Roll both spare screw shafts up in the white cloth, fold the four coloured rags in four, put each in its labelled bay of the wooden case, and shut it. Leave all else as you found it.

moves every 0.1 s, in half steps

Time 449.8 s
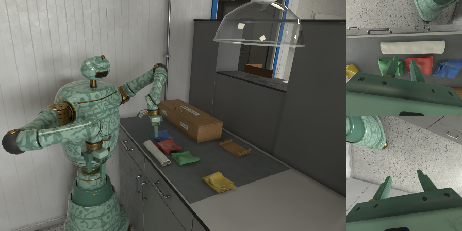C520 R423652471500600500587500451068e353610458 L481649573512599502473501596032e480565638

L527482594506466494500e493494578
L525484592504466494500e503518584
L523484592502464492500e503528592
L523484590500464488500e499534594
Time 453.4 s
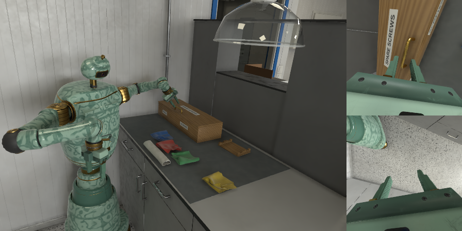C520 R423652471500600500587500451068e353609458 L512640690550582528429557460032e430617718

L518524510e500484500
L518526510e500486500
L516524508
L512520508500502500497
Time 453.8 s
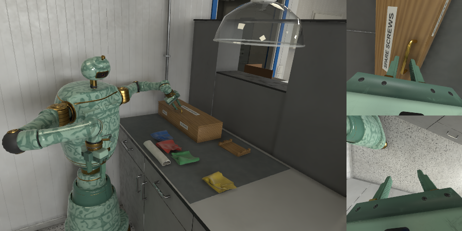C520 R423652471500600500587500451068e353610458 L516646692550582528429557460029e430614719

L510514506
L506508504500500500500
L502504502
hold
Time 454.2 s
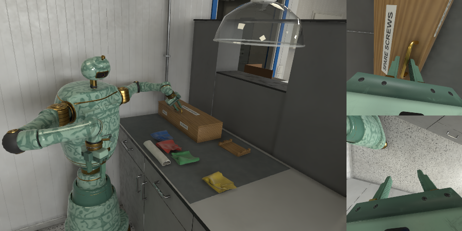C520 R423652471500600500587500451068e353609458 L517648693550582528428557460026e431615718

hold
L500498500
L500498500500500500497
hold
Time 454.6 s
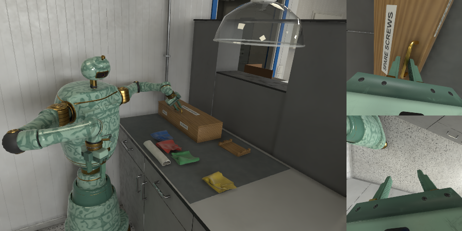C520 R423652471500600500587500451068e353609458 L517648693550582528428557460023e431615718

L500500500500500500497
hold
L500500500500500500497
hold
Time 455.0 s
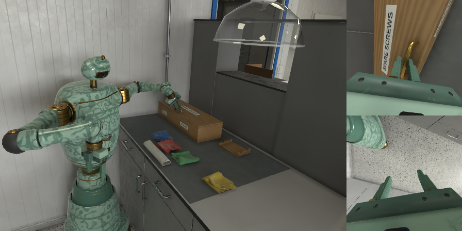C520 R423652471500600500587500451068e353609458 L517648693550582528428557460017e431615718

L498498500500500500497
hold
L500498502500500500497
hold
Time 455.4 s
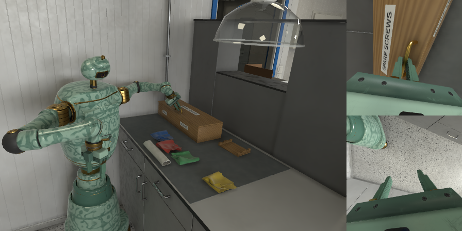C520 R423652470500600500587500451068e353609458 L517649693549582528428557460012e431614718

L502496502500500498497
hold
hold
hold
L504494504
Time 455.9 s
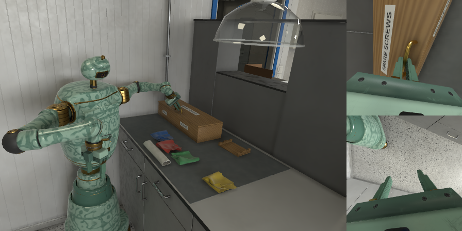C520 R423652471500600500587500451068e353609458 L517649693550582528428557461010e431615718

L506488504
L508484506500498498500
L508480506
L510478508
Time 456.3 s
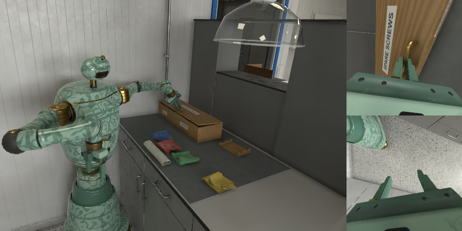C520 R423652470500600500587500451068e353609458 L517646693549582528428557460010e431614718

L512476508500498496500
L512476508
L512476508
L512476508
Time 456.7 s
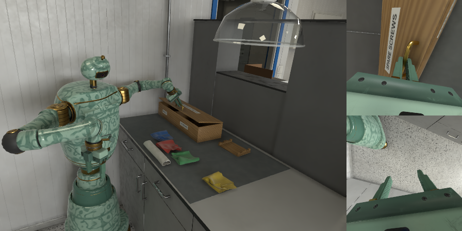C520 R423652470501600500587500451068e353609458 L519641694550582528428557460010e433613718

L512478508
L512478510
L514478510
L514478510e516504496
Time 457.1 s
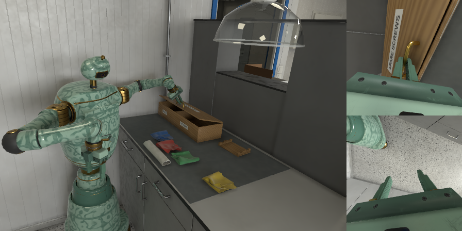C520 R423652470501600500587500451068e353609458 L520636695550582528428557460010e435612718

L514480510e514502496
L514480510e510498498
L514480510
L514478510
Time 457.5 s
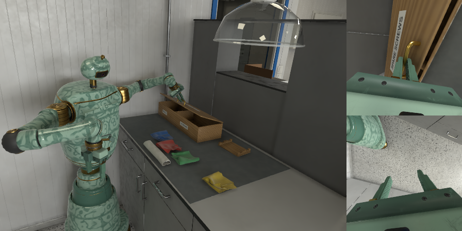C520 R423652470501600500587500451068e353609458 L522632696550582528428557460010e437612717

L514482510
L514484510
L514486510
L512490508
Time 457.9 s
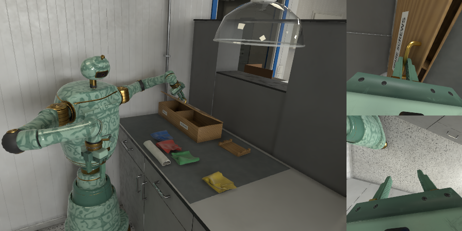C520 R423652470500600500587500451068e353609458 L524629697550582528428557460010e439611717

L510492508
hold
hold
hold
L508496506
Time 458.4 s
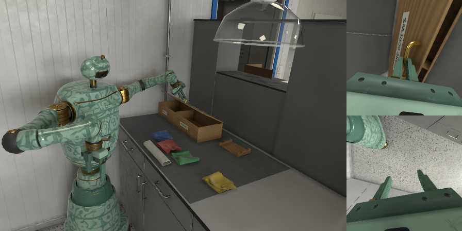C520 R423652470501600500587500451068e353609458 L525628697550582528428557460010e440611716

L512492510
L516486512
L520484514
L522482516
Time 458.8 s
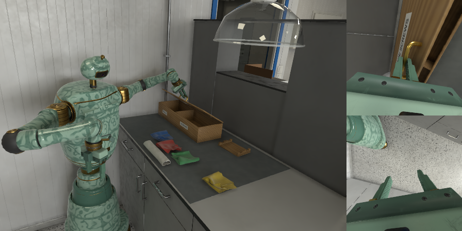C520 R423652470501600500587500451068e353609458 L528625699550582528428557460010e442610716

L524480518502498500500
L524480518
L524482518
L526482518
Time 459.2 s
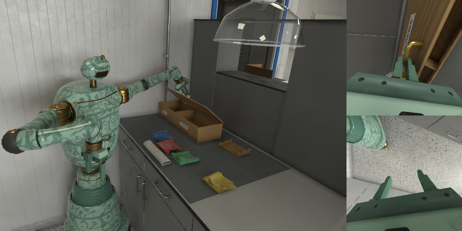C520 R423652470501600500587500451068e353609458 L532621701550582528428557460010e446609714

L526484518
L526484518
L526486520498498500500
L528486520
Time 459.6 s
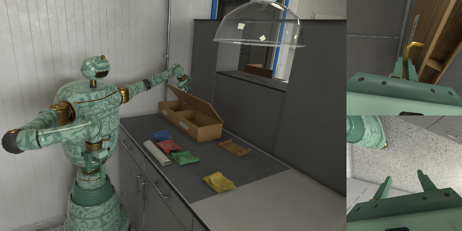C520 R423652470501600500587500451068e353609458 L536617704550582528428557460010e450608712

L528488520500498502500
L528490520
L528490520500498500500
L528492520498498500500
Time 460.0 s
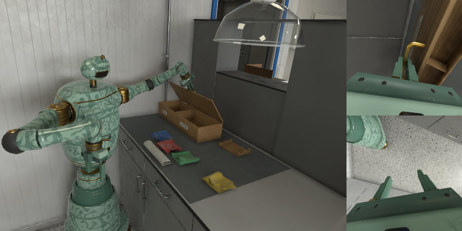C520 R423652470501600500587500451068e353609458 L542614707548583527427555460010e456607709

L528492520
L526494520500498502500
L526496520500498502500
L526496520498498502500
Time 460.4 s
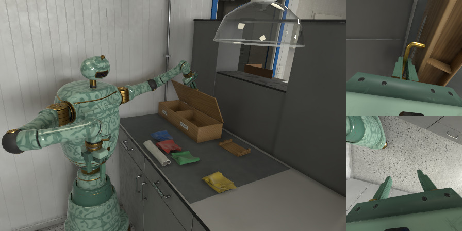C520 R423652470501600500587500451068e353609458 L547612709547584527426554459010e462606705

L528496520498498502500
L528498520498498504500
L528500520498500504500
L528500520498500504500
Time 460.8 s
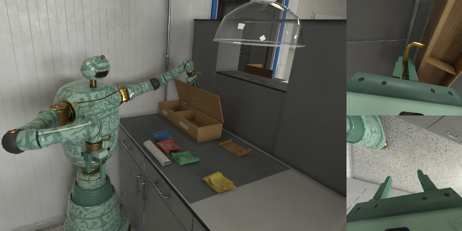C520 R423652470501600500587500451068e353609458 L552611713545586525425551458010e467603701

L528502520498498504500
L526504518498498506500
L520504516496498506500e524470472
L516506512496498506500e516470476
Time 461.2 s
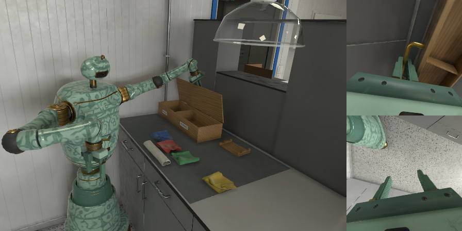C520 R423652470501600500587500451068e353609458 L558611716540589522422546457010e473598695

L512506510498498504500e516482480
L506504508e508492490
hold
hold
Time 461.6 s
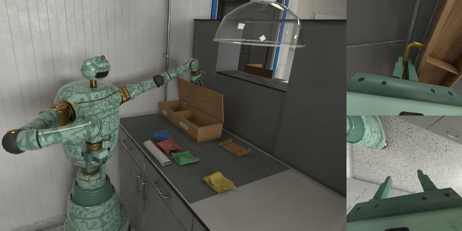C520 R423652470500600500587500451068e353609458 L559611716539589522422545457010e474595692

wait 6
L502504504
L502502504500498500504
L504502506
L504502504498500500508
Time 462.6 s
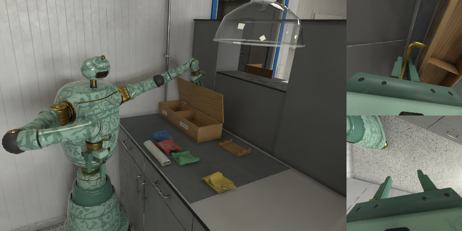C520 R423652471500600500587500451068e353609458 L559611717539589522422545456014e475594691

L502498500500500500500
hold
Le496492502
hold
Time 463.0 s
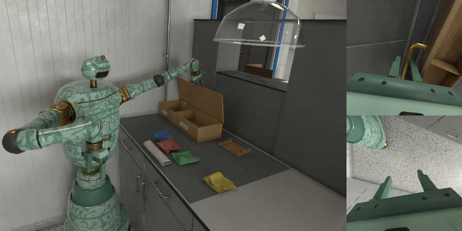C520 R423652471500600500587500451068e353609458 L560611717538590522422544456022e475593691

L498498502
hold
hold
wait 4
L498500500498500502500
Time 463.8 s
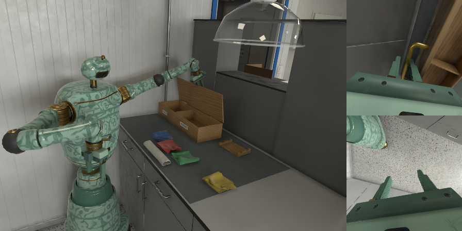C520 R423652471500600500587500451068e353609458 L560611717538590522422544456022e475593691

L498500500496500506500
L498500498496500506500
L498500496496500506500
L498500498496502506500
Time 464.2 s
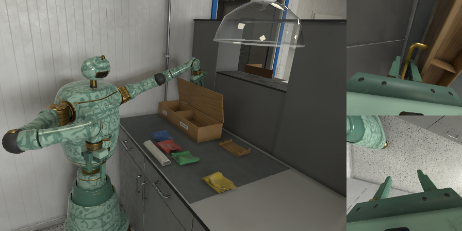C520 R423652471500600500587500451068e353609458 L559611717535592520420540455022e477590687

L496500500496502506500
hold
hold
hold
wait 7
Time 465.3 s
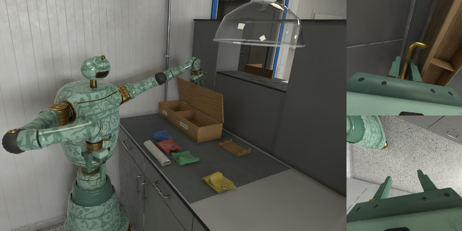C520 R423652471500600500587500451068e353609458 L559611717532593518419537455022e479588683

L496492498
L494482496
L490472494e496476496
L488464494500500500497e492472494
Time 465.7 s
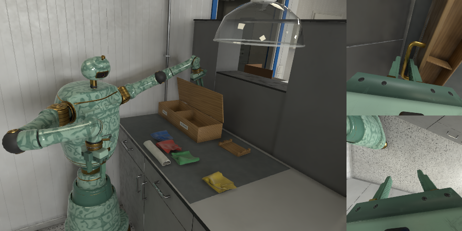C520 R423652471500600500587500451068e353609458 L558607716532593518419537455021e478586683

L486454494e488472494
Re500502500 L486452492500498498497e486474498
L484462492500498496500e476492522
L480474490500500494495e470512544
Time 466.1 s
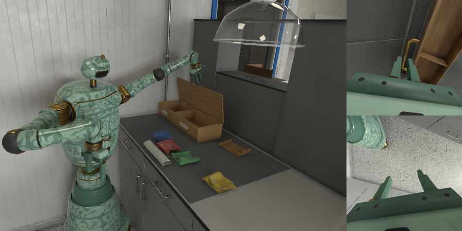C520 R423652470500600500587500451068e353610458 L554598714534592518420539454011e475581685

L472486484498500492500e457528564
L462496480496500490497
L456498476496500490500
L456500476496500490494
